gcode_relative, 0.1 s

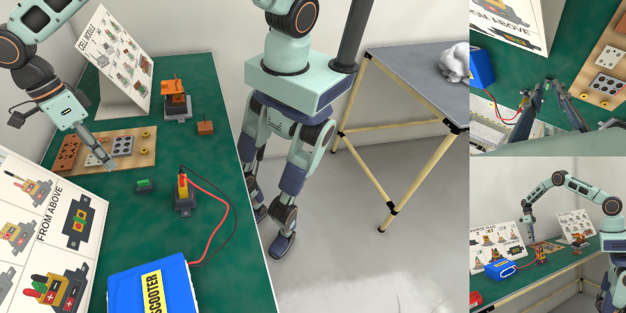R 590 -95 126, -15 26 -95, -4 -97 -26, 28. Base. Camera 678 444 585, -49 -50 -71, -71 70 -1

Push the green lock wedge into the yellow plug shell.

G91 G1 X-1.0 Y1.8 Z-4.5 A-1.6 B3.7 C-4.5 S27.8
